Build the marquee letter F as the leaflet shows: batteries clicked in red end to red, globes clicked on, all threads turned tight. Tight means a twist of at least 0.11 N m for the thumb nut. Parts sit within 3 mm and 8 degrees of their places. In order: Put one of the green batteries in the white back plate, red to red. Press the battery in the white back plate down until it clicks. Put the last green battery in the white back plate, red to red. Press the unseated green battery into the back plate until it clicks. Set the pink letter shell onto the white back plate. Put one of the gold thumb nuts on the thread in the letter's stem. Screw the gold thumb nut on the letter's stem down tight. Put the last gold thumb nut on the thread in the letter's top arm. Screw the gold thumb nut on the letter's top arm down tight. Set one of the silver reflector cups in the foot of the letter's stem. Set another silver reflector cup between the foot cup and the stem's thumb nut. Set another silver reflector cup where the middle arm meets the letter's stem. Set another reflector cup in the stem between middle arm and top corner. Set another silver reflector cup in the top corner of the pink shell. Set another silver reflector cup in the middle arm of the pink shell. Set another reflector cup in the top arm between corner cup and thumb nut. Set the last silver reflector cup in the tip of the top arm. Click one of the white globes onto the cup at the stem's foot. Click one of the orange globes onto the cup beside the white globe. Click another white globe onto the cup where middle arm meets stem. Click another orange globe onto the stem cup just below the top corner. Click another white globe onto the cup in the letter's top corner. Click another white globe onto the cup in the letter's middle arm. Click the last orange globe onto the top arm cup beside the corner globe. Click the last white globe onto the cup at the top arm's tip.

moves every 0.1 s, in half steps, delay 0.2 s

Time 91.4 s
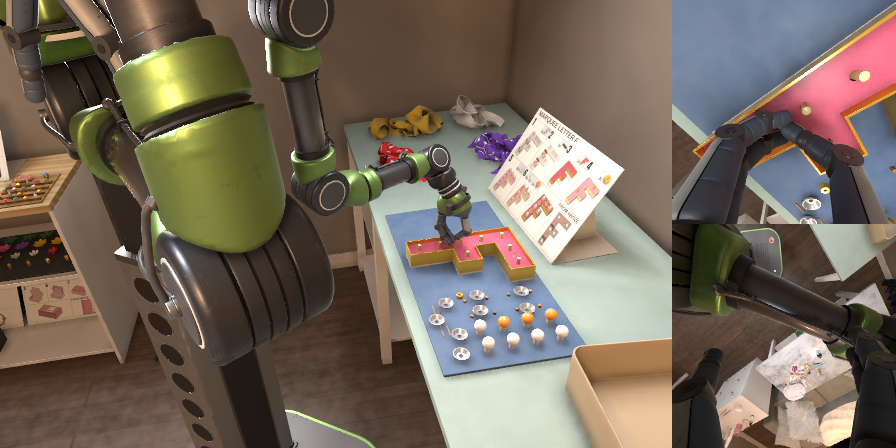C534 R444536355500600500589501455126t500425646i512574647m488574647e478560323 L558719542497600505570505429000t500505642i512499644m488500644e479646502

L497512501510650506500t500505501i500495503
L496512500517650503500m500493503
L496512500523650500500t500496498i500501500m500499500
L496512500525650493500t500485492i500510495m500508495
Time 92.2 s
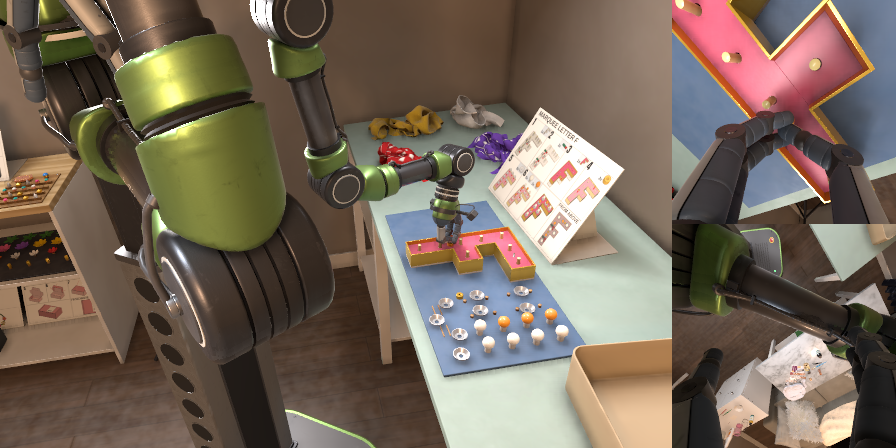C534 R445536356500600500589501455126t500425646i512574647m488574647e478560323 L557719543521597515425526439000t500502639i512502642m488503642e484646505

L500510504498650524500i500515493m500514493
L501510503502650529500t500508506i500494505m500493505
L501508503506650529500i500493505m500492505
L501510503511650525500t500506504m500492504
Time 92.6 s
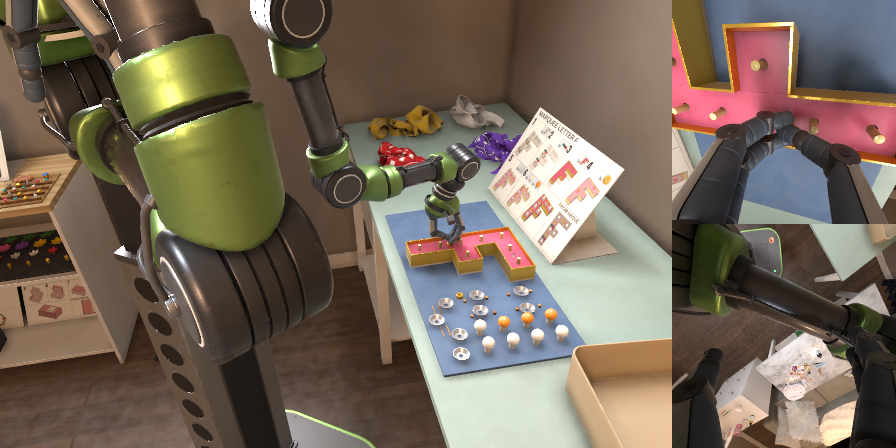C534 R445536355500600500589501455126t500425646i512574647m488574647e478560323 L557719543518598498403518515000t500502641i512501643m488502643e488645506

L502512501512650519500t500503503
L499514502510650510500
L499514502508652507500t500504501i500498501m500497501
L499514502505652503500t500493496i500507497m500506497
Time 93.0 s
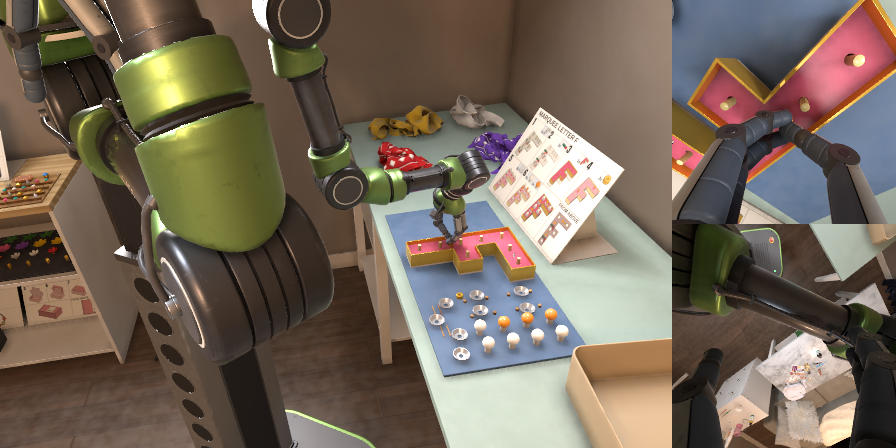C534 R445536355500600500589501455126t500425646i512574647m488574647e478560323 L557719543503600495445506583000t500503643i512499645m488500645e486646503

L499514502504650500500t500483489i500515492m500514492
L499512502503648499500t500480487i500518490m500518490
L499512502501642498500t500483490i500516492m500515492
L500510504501630498500
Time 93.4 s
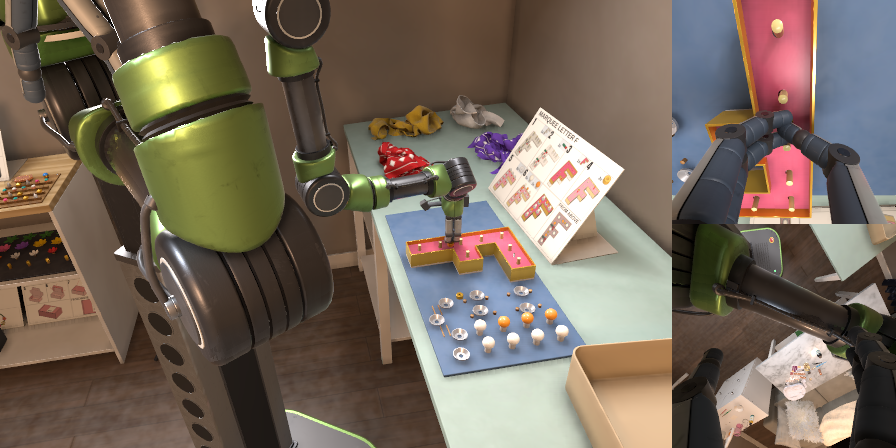C534 R444536355500600500589501455126t500425646i512574647m488574647e478560323 L557719542498600496525505597000t500501640i512501643m488502643e475646499

L501506505502608497500t500484490i500515492m500514492
L503494506502570497500t500483490m500515492
L503484506502526497500t500482489i500516491
L501482505501476498500t500486491i500513493m500513493
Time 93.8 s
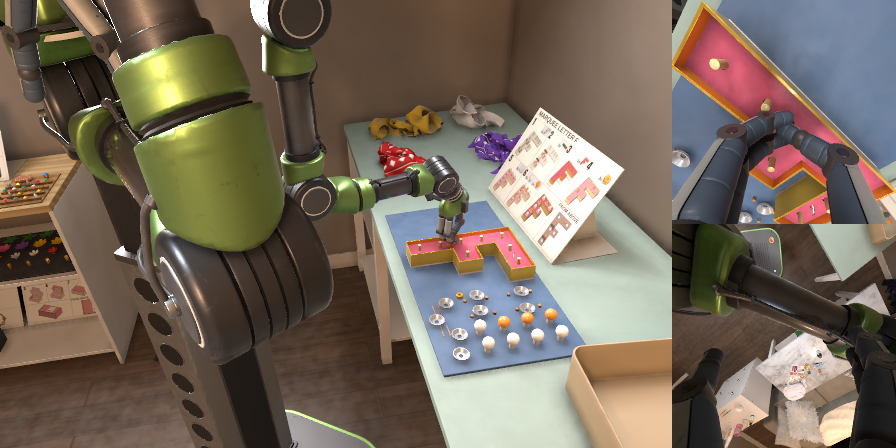C534 R444536355500600500589501455126t500425646i512574647m488574647e478560323 L557719542496600498577504564000t500501640i512501643m488502643e470646497

L496486502500432500500t500491495i500509496m500508496
L495494501500394500500t500497498i500504498m500503498
L496496502500370500500t500503501i500499500m500499500
L498498503501356498500t500507503i500496502m500495502
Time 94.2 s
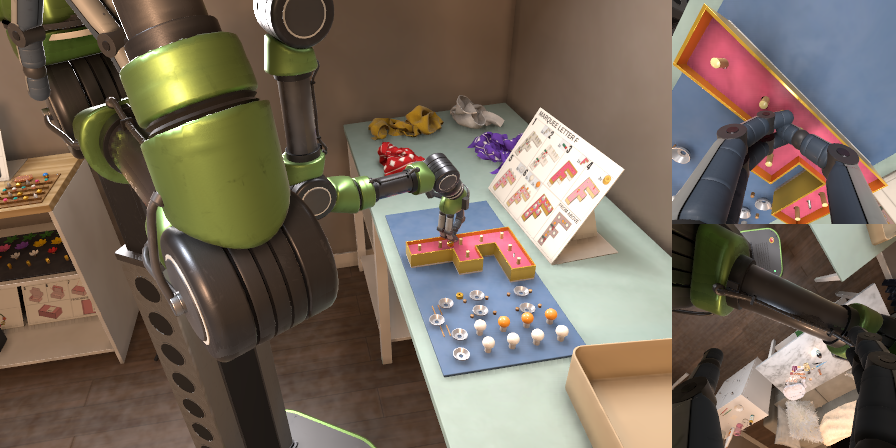C534 R445536356499600500589501455126t500425646i512574647m488574647e478560323 L557717543497600497558505581000t500502641i512500644m488501644e470646497

L500498504501352498500i500496502
L500500504500350500500t500506502
L498500503497350501500
L496498502494350499500i500497501
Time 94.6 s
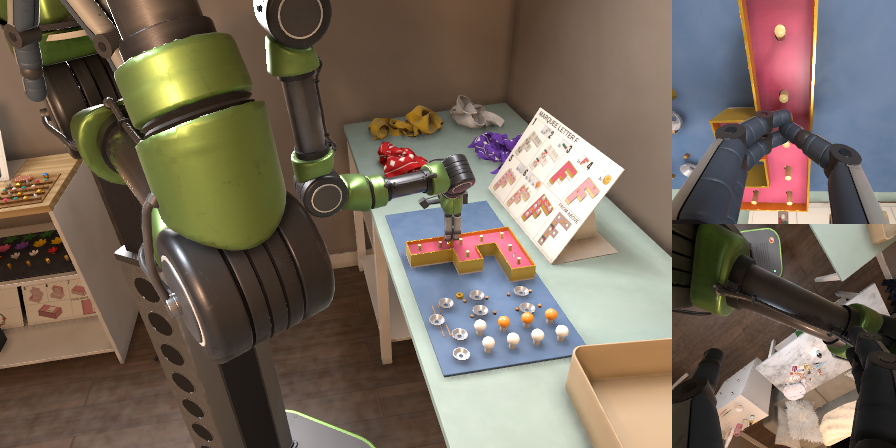C534 R445536356499600500589501455126t500425646i512574647m488574647e477560323 L557717543502600495482505598000t500504642i512498645m488499645e479646501

L495498501490350494500
L494498499487352486500t500501501i500499500
L494500499489352480500t500489494i500510495m500509495
L495500497492352474500t500478487i500518490m500517490
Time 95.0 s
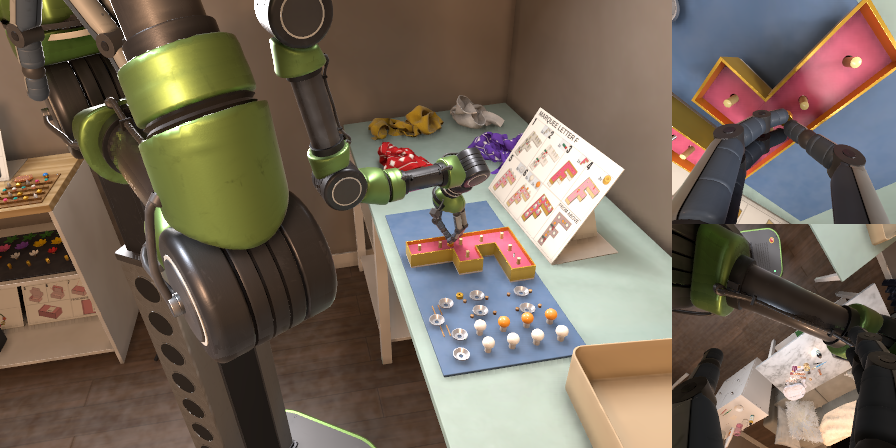C534 R445536356499600500589501455126t500425646i512574647m488574647e477560323 L557717543510599495415511552000t500509643i512496646m488496646e487645504

L495500497496352475500t500477486i500519489m500519489
L496500495501352482500t500486492i500512493m500512493
L498500496500352493500t500495497i500506497m500507497
L499500497492350507500t500501501i500501500m500501500
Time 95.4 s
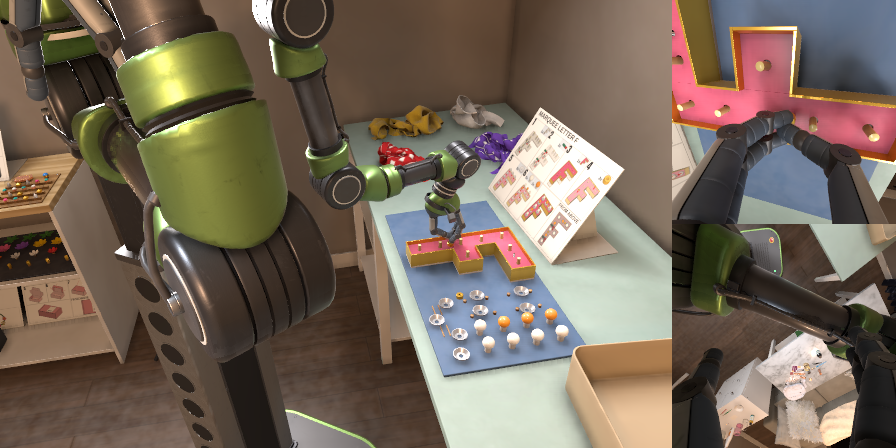C534 R445536356499600500589501455126t500425646i512574647m488574647e477560323 L557717543524597507407525473000t500501640i512500644m488500644e484646504

L502498501483350513500t500506503i500496502m500497502
L502498501474352513500t500507503i500496502m500496502
L501500503472352509500
L501500503473352503500m500497501
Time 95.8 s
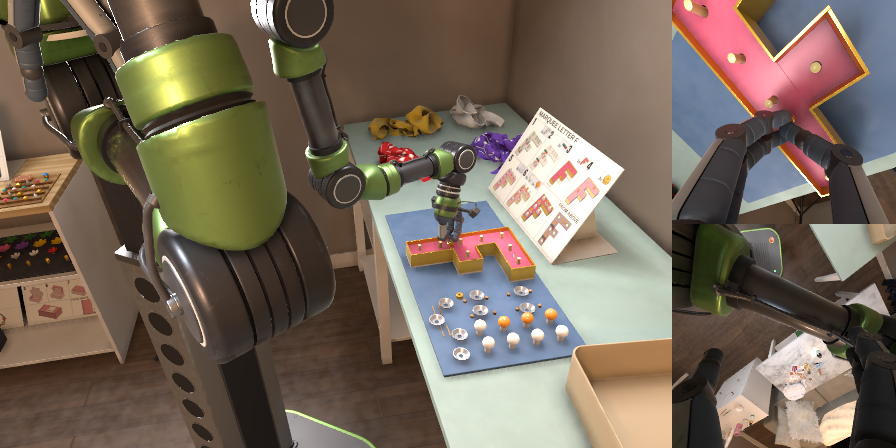C534 R445536356499600500589501455126t500425646i512574647m488574647e477560323 L557717542509598516457518411000t500505642i512498645m488498645e487645506

L499498502479352500500t500500501i500501500m500501500
L497498501486352497500t500488494i500510495m500510495
L498498499491352495500t500477487i500518490m500518490
L498498499496352495500t500477486i500519489m500519489
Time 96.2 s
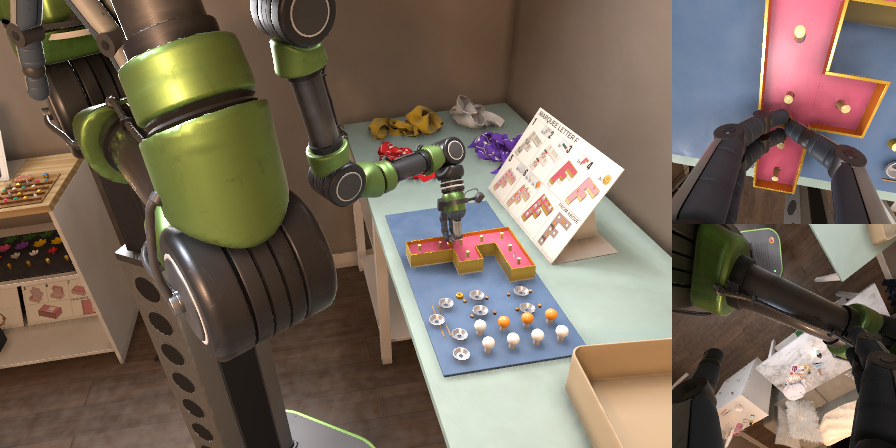C534 R445536356499600500589501455126t500425646i512574647m488574647e477560323 L558717543498600506537506407000t500507643i512498646m488498645e483646506

L499500502499352497500t500485492i500512493m500512493
L499500502501354498500t500494497i500506497m500506497
L499500502502358497500t500500501i500501499m500501499
L501498503502370497500t500506503i500497502m500497502
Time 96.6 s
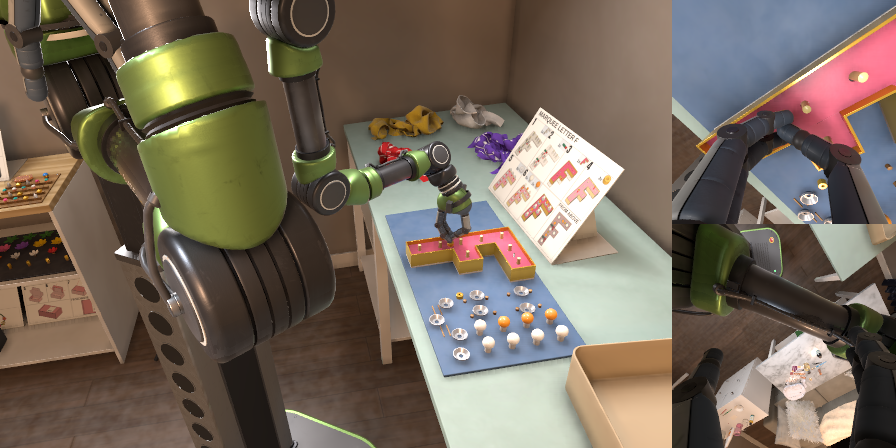C534 R445536356499600500589501455126t500425646i512574647m488574647e478560323 L557718543495600501594505465000t500502640i512500644m488500644e474646499

L501498503505390496500t500507503i500496502m500496502
L502498504504428498500
hold
L501498503501486498500t500501501
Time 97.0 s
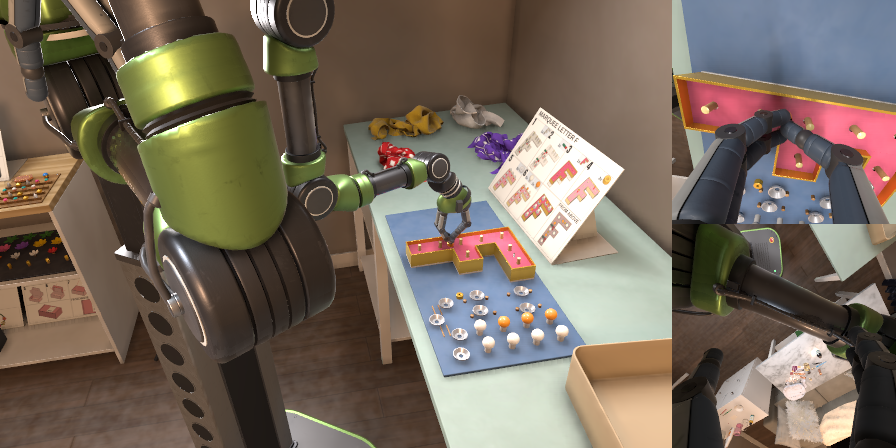C534 R445536356499600500589501455126t500425646i512574647m488574647e478560323 L558718543496600499596504529000t500508643i512496646m488496646e469646496

Lt500489495i500509496m500509496
Lt500478488i500517490m500518490
Lt500477485i500520488m500520488
L497508501t500485492i500513493m500513493
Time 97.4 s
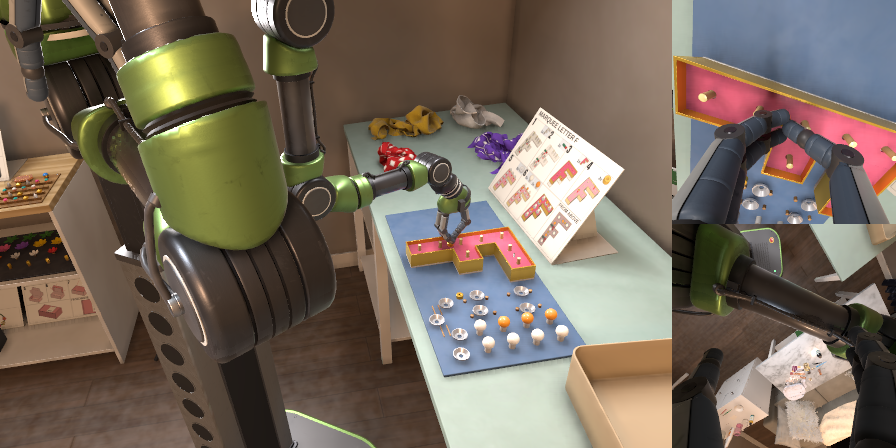C534 R445536356499600500589501455126t500425646i512574647m488574647e478560323 L558717543497600499594504535000t500504641i512499645m488499645e469646496

L497520501t500494497i500507497m500507497
L498522499500520500500t500500501i500501500m500501500
L498516499500552500500t500506503i500497502m500497502
L497514498499588502500t500507503i500496502m500496502
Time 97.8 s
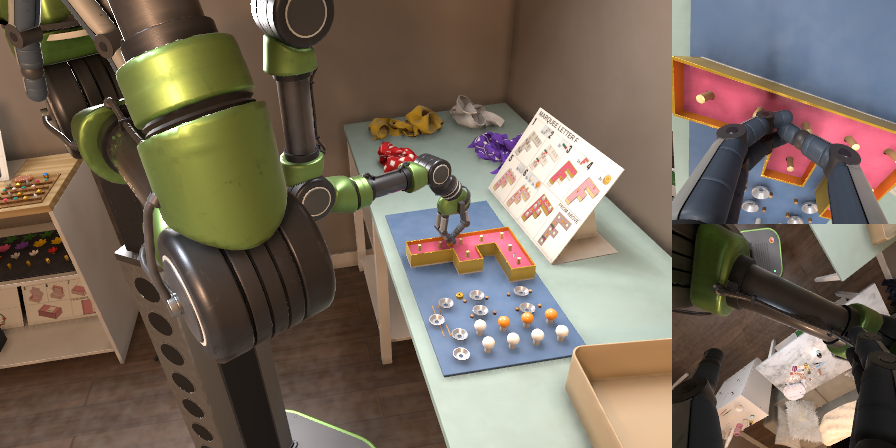C534 R445536356499600500589501455126t500425646i512574647m488574647e478560323 L558719543497600499594503533000t500502641i512500645m488500644e469646496

L497514498499616502500t500506502m500495502
L497512498497634501500i500495502
L497512498497644501500
L497512498497648501500t500494497i500503499m500502499
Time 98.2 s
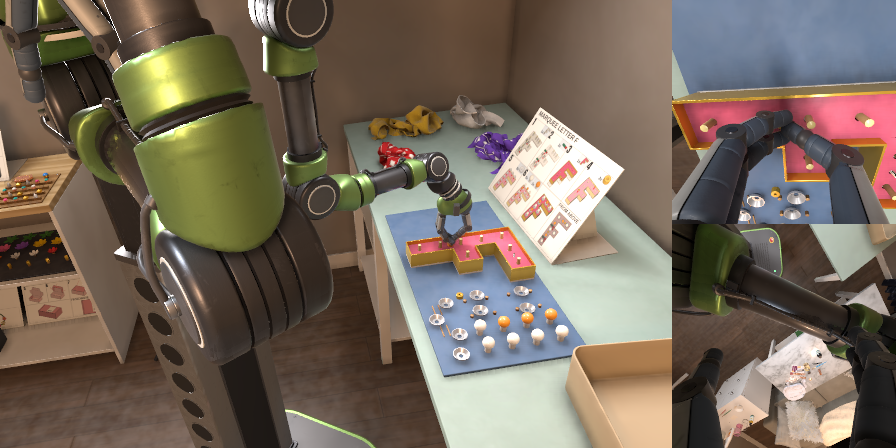C534 R445536355500600500589501455126t500425646i512574647m488574647e478560323 L558719543496600502597505478000t500506642i512500644m488501644e473646498

L497512498499650502500t500484491i500512494m500511494
L497512498501650503500t500479487i500516491m500515491
L498510496504650505500i500516491m500515491
L496510495511650504500t500482490m500515492
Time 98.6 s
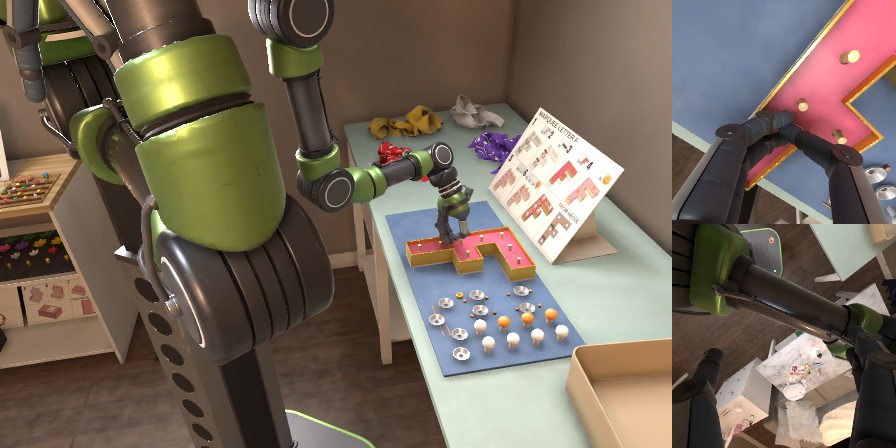C534 R444536356500600500589501455126t500425646i512574647m488574647e478560323 L557719543498600506550506414000t500502639i512501643m488502643e482646505

L496510495519650504500t500483490
L494510494523650497500
L493510496525650493500t500485491i500513493m500512493
L492510498519650490500t500491495i500509496m500508497
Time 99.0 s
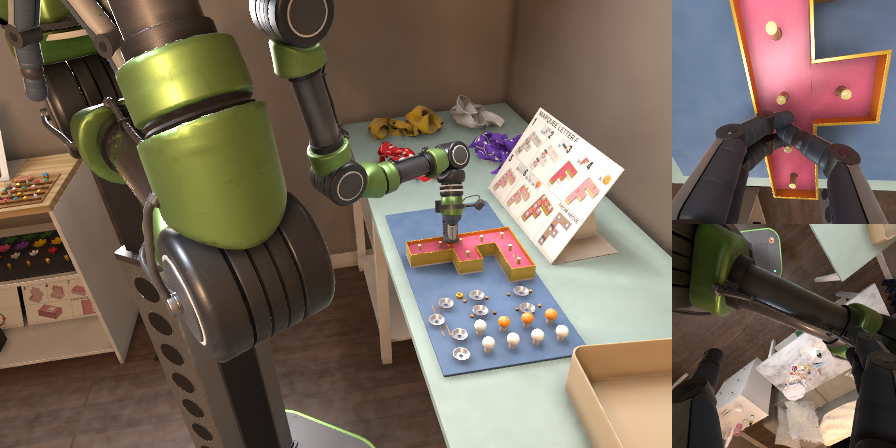C534 R445536356499600500589501455126t500425646i512574647m488574647e478560323 L557719543506599515471516406000t500501640i512501643m488503642e487645507

L490510501511652493500t500496499i500504499m500503500
L494510503503652502500t500502501i500499501m500498502
L497510505498650515500t500507503i500495503m500493504
L500510507499650525500t500507503
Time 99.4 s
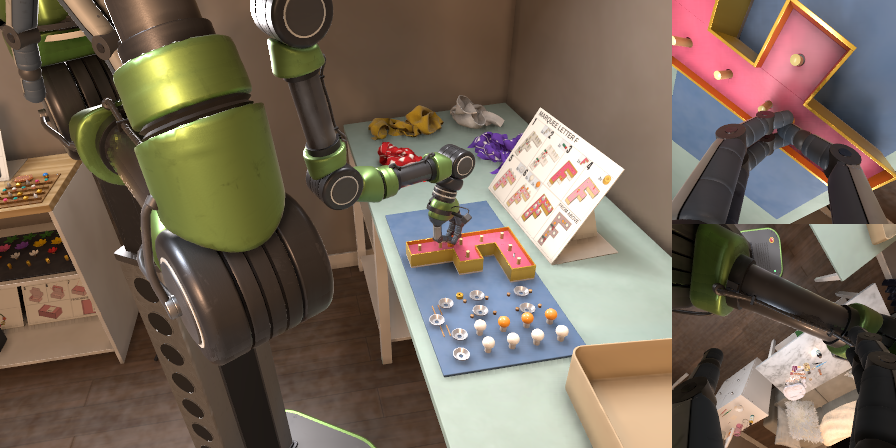C534 R444536355500600500589501455126t500425646i512574647m488574647e478560323 L557719542524596511412526460000t500503641i512500644m488502643e484646504

L501512505503650532500i500496502
L500512504508650530500t500506502m500493503
L499512502511650525500i500497502
L496512502511650518500t500502501i500500501m500496502
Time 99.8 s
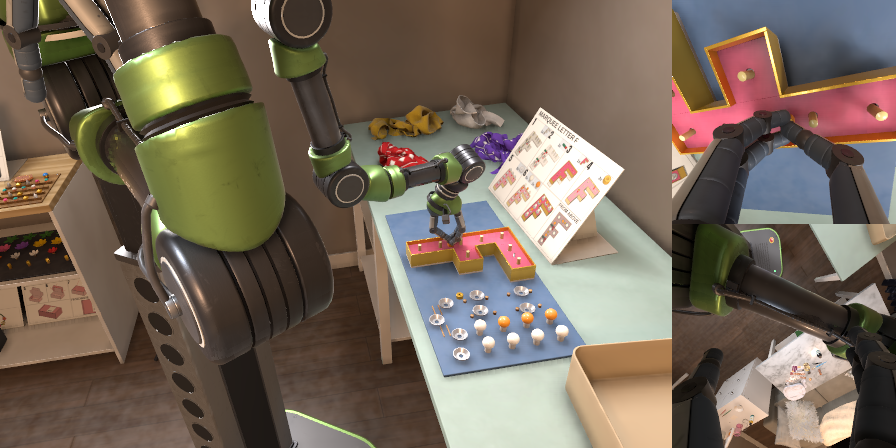C534 R445536355499600500589501455126t500425646i512574647m488574647e478560323 L558719543513599496409514539000t500506642i512497644m488501644e489645505

L495512501510650510500t500500501i500502501m500497502
L494512503509650505500t500498500i500503500m500499500
L492512502506650501500t500497500i500504500m500502499
L493512505504650500500t500496499i500506499m500503498
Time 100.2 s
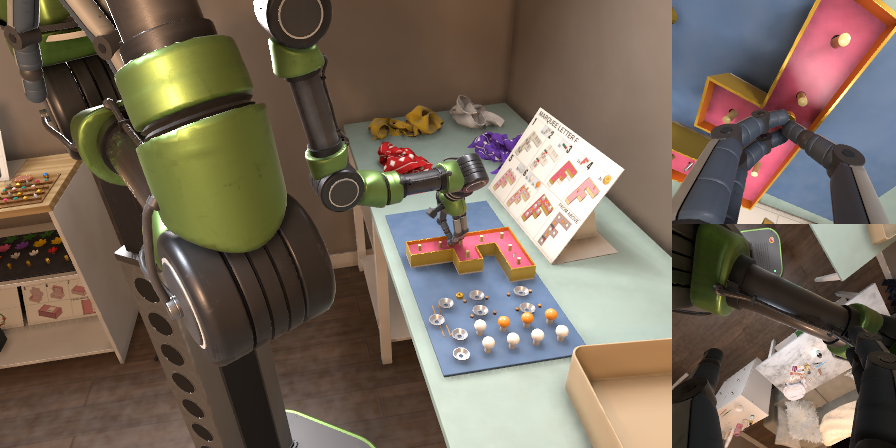C534 R445536355499600500589501455126t500425646i512574647m488574647e477560323 L558719542502600495467506594000t500506642i512496645m488498645e483646502

L493512505504648500500t500495499m500504499
L495512504503640499500t500495498i500506499m500505498
L495512504504626498500t500494498i500507499m500506498
L497506505504600498500t500493497i500507498m500506497
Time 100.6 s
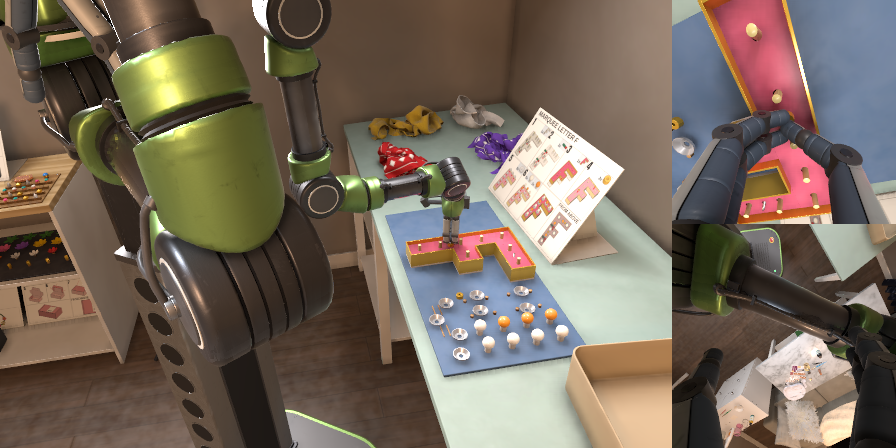C534 R444536355500600500589501455126t500425646i512574647m488574647e478560323 L558719542497600496547505588000t500505642i512497644m488499645e472646498

L499494506502562497500t500492497i500508497m500507496
L499486506501532498500t500491496i500509497m500508496
Lt500493497i500507497m500506497
L498488503t500493497i500507497
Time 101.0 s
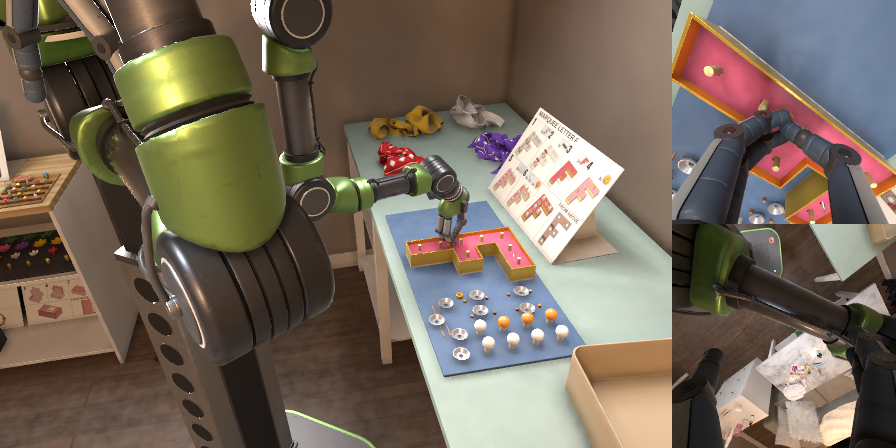C534 R445536356499600500589501455126t500425646i512574647m488574647e478560323 L558718543497600498580504560000t500504642i512498645m488500645e469646496

L497494501t500492497i500508497m500507497
Lt500491496i500509496m500508496
Lt500490496
Lt500490495i500510495m500509495
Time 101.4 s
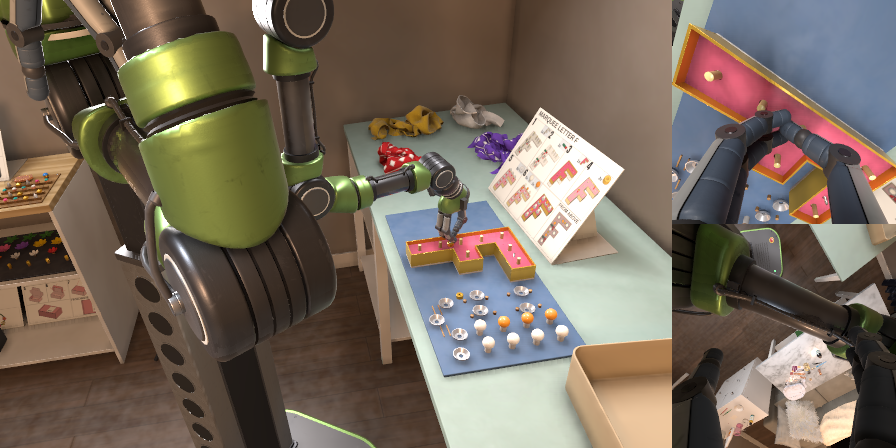C534 R445536356499600500589501455126t500425646i512574647m488574647e478560323 L557717543497600498581504559000t500504643i512499645m488499645e468646496

Lt500494497i500506497m500506497
Lt500501501i500501500m500500499
L499502502t500503501i500499500m500498500
hold
L499500502
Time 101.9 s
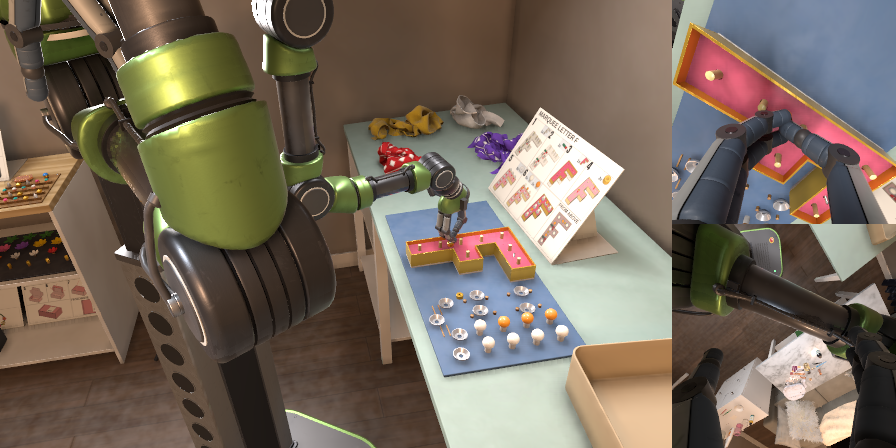C534 R445536356499600500589501455126t500425646i512574647m488574647e477560323 L558717543497600498581504559000t500505643i512498646m488498645e468646496

hold
hold
L501496503500472500500t500502500m500499500
L500494504500440500500t500505501i500495501m500494501
L500494504500408500500t500509502i500489501m500489501
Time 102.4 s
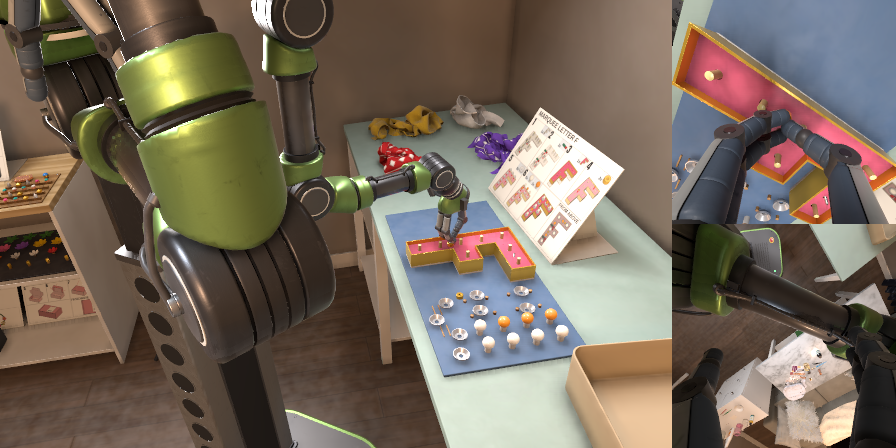C534 R445536356499600500589501455126t500425646i512574647m488574647e477560323 L558717543497600498581504559000t500506643i512497646m488497645e469646496

L498496503501388498500t500510502i500488501m500488501
L498498503503376499500t500507501
L498498503503370499500t500503500m500496500
L498498503504368500500
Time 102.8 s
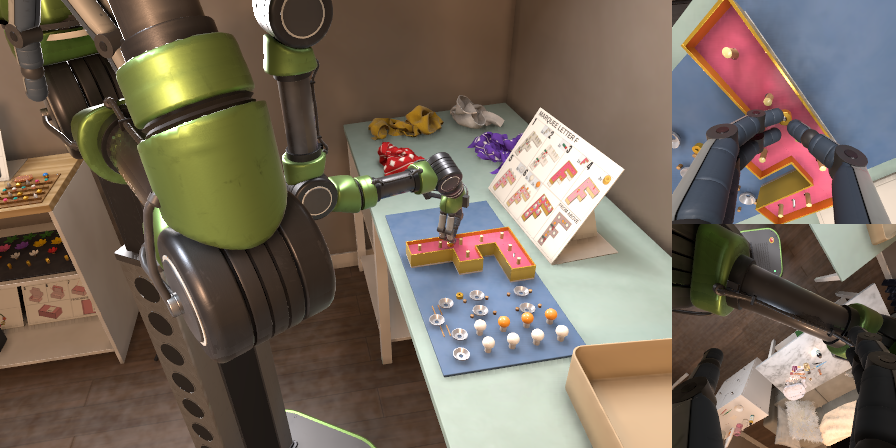C534 R445536356499600500589501455126t500425646i512574647m488574647e477560323 L557717543498600496543504590011t500515645i512487647m488487646e472646498

L499498502504370500500
L499500502503382502500
L497500501502398501500
L497500501499432502500
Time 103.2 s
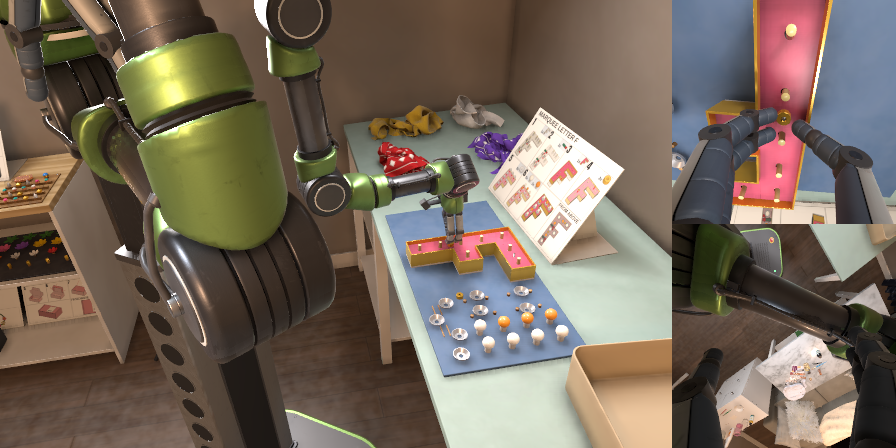C534 R445536356499600500589501455126t500425646i512574647m488574647e477560323 L557717543501600498472502596015t500517645i512485647m488485646e482646501

hold
L499498502499486502500
hold
hold
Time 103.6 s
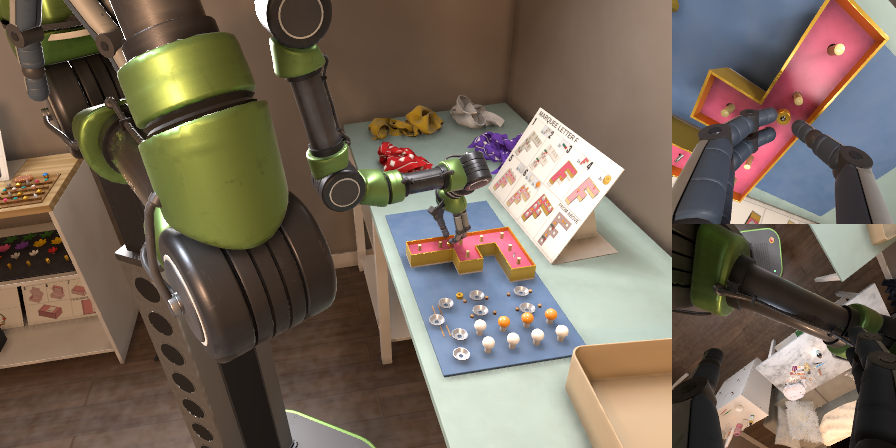C534 R445536356499600500589501455126t500425646i512574647m488574647e477560323 L557717543502600499439502579015t500517645i512485647m488485646e487645503

hold
L497512501
L497522501498500499500
L497526501
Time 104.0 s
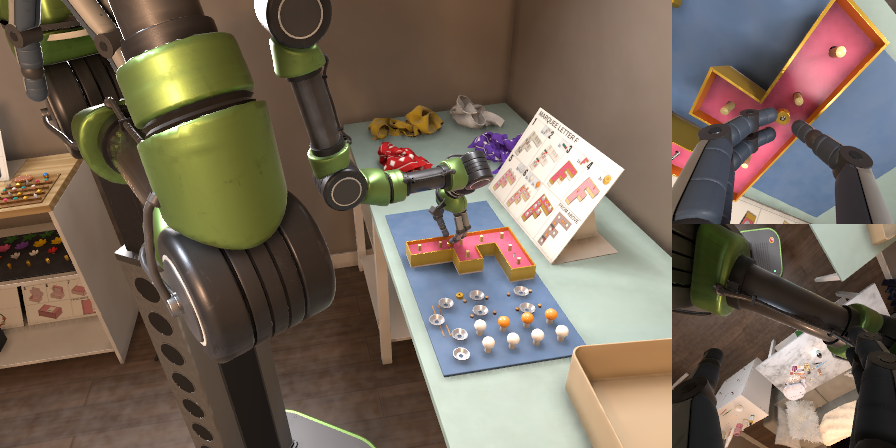C534 R445536356499600500589501455126t500425646i512574647m488574647e477560323 L557717543501600499438502578015t500517645i512485647m488485646e487645503

L499524502
hold
hold
hold
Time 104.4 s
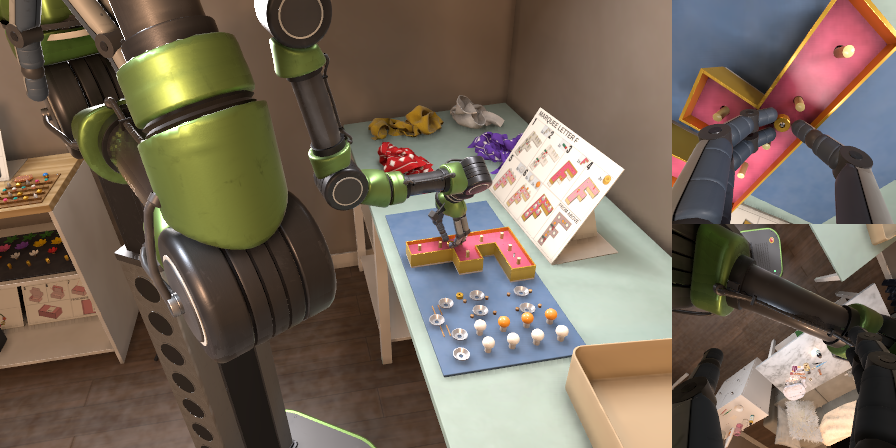C534 R445536356499600500589501455126t500425646i512574647m488574647e477560323 L557721543501600498438502578015t500517645i512485647m488485646e488645504

Lt500500501
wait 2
Lt500495500i500505500m500504500
hold
Lt500495500i500506500m500504500
Lt500501500i500500499m500505500
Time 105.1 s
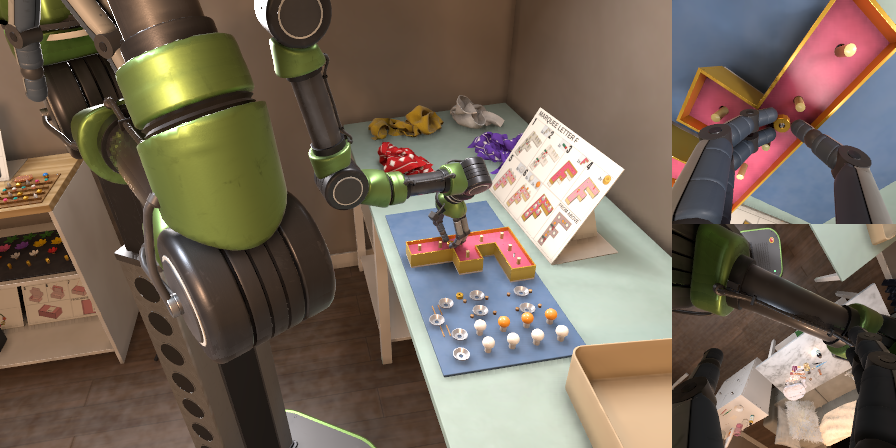C534 R445536356499600500589501455126t500425646i512574647m488574647e477560323 L557721543501600498438502578011t500514646i512486647m488486646e488645504

Lt500494497i500506497m500504498
Lt500484492i500513494m500511495
Lt500475486i500520491m500517491
Lt500474486i500520491m500518491
L498500499498516499500i500520491
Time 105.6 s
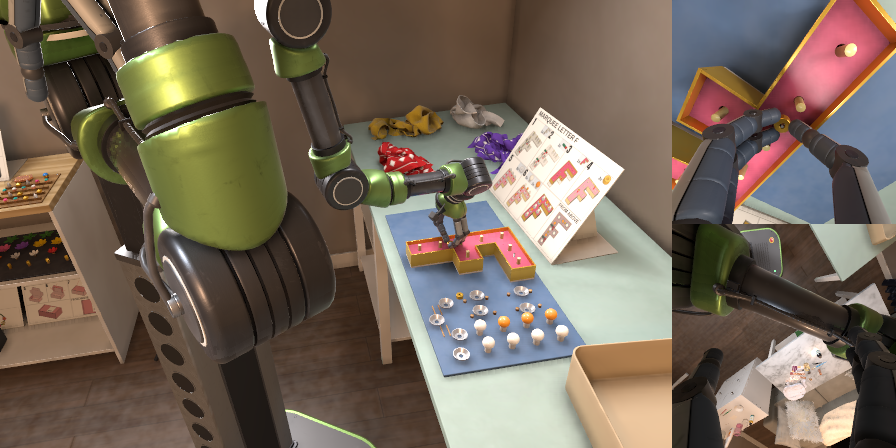C534 R445536356499600500589501455126t500425646i512574647m488574647e477560323 L557721543501600498438502578006t500512644i512489646m488489646e488645504

L498502499498542499500t500477488i500521490m500515493
L498506499500574500500t500483491i500521490
L501506498500600500500
L501506498500616500500
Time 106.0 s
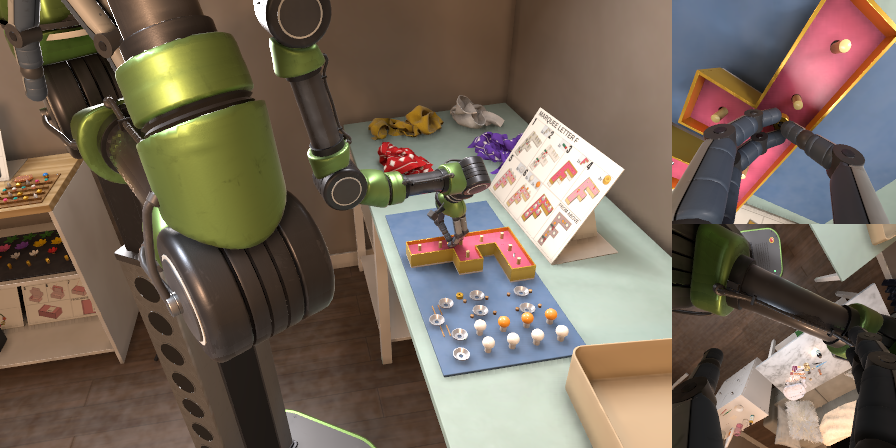C534 R445536356500600500589501455126t500425646i512574647m488574647e478560323 L557720544501600498448503585000t500505641i512489646m488496643e485646503

L499506497500624500500
L498506499500628500500
L498506499500630500500
L498506499501624498500
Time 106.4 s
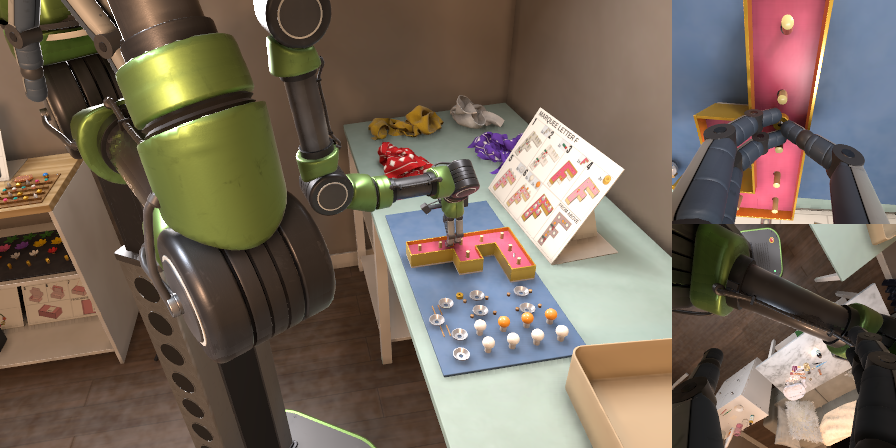C534 R445536356499600500589501455126t500425646i512574647m488574647e478560323 L558720544499600497508503600000t500505641i512489646m488497643e476646500

L497506498501612498500
L496506500502586497500
L496506500499552497500
L495508501499526497500
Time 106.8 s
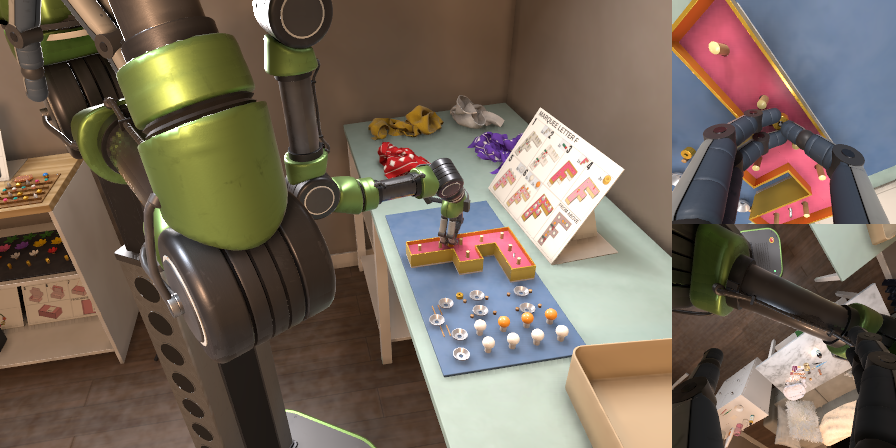C534 R445536356499600500589501455126t500425646i512574647m488574647e478560323 L558720543497600498567503574000t500506641i512488646m488498643e470646497

hold
hold
hold
hold
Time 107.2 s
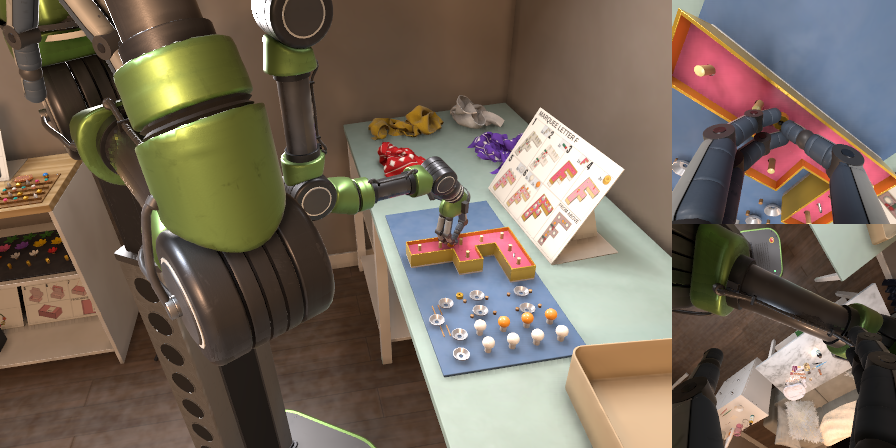C534 R445536355499600500589501455126t500425646i512574647m488574647e477560323 L558720543498600498578503563000t500506642i512489647m488499642e470646497

Lt500489494i500515493m500502498
Lt500501500i500505497m500493502
Lt500510503i500497500m500486504
Lt500512504i500496500m500487504
Lt500511504i500495501m500487505
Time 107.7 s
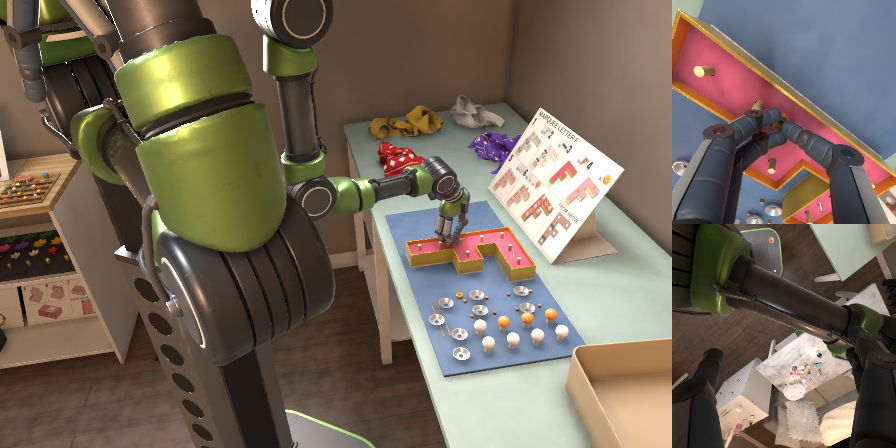C534 R445536355499600500589501455126t500425646i512574647m488574647e477560323 L558720543498600498578503562000t500507642i512488646m488496642e470646497

L493508500t500505501i500496500m500486505
L491502500t500501500m500484505
L491494500m500483506
L489484499t500499500i500497501m500481506
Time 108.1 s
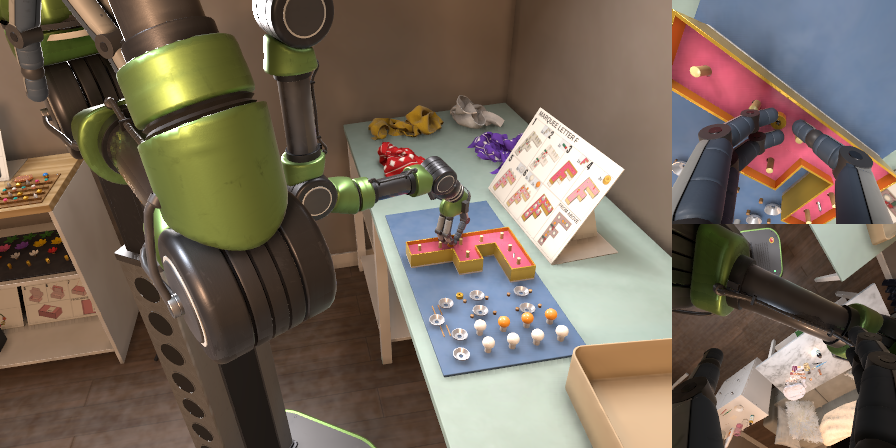C534 R445536356499600500589501455126t500425646i512574647m488574647e477560323 L559720544499600498578502562011t500517645i512485646m488493643e470646497

L491476495i500498501m500481506
L494474478500502500500i500498501m500497501
L497476452i500500501m500506498
L499484414500504500500i500501500m500509498
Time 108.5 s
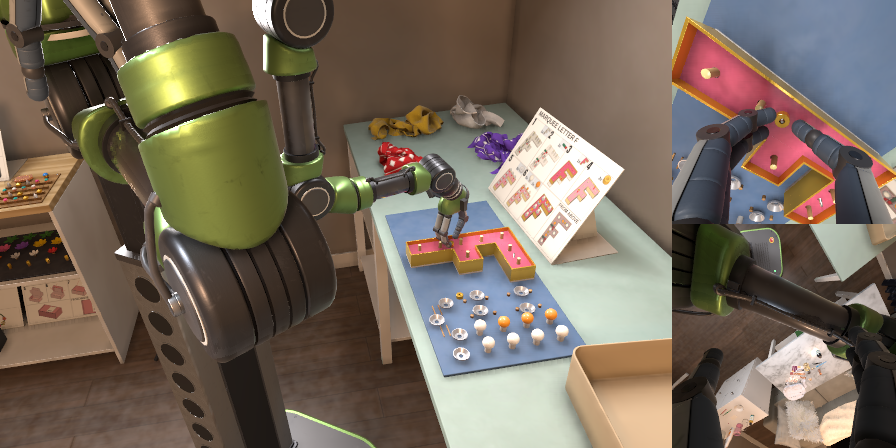C534 R445536356499600500589501455126t500425646i512574647m488574647e477560323 L558717542498600498579502562020t500517645i512483647m488476649e468646496

L499492382500504500500
L497502356500506500500
L497512344500506500500
L496522350498506499500i500501500
